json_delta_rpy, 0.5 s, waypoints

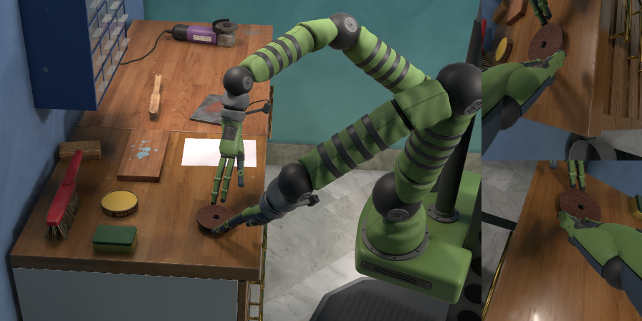R 488 267 904, 3 -23 -97, -12 97 -23, 31, tips 63 122 85, 27 163 112, 4 173 119. L 304 553 892, 1 34 -94, -89 44 15, 29, tips 63 -122 85, 27 -160 115, 4 -172 122. Camera -196 1643 1921, 37 -76 -54, -89 -45 2

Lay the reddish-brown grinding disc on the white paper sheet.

{"right": {"position": {"x": 72.8, "y": -99.2, "z": 0.9}, "rotation": {"roll": 0.4, "pitch": 0.2, "yaw": 0.9}, "grip": 0.30, "thumb": {"thumb_x": 0.2, "thumb_y": -0.1, "thumb_z": 0.0}, "index": {"index_x": 0.1, "index_y": 0.1, "index_z": -0.2}, "middle": {"middle_x": 3.8, "middle_y": 7.8, "middle_z": -12.7}}, "left": {"position": {"x": 75.3, "y": -103.8, "z": 0.5}, "rotation": {"roll": -0.2, "pitch": -0.2, "yaw": -1.0}, "grip": 0.31, "thumb": {"thumb_x": 0.1, "thumb_y": 0.0, "thumb_z": 0.0}, "index": {"index_x": 0.2, "index_y": -4.7, "index_z": -6.9}, "middle": {"middle_x": 4.5, "middle_y": -7.2, "middle_z": -12.0}}}
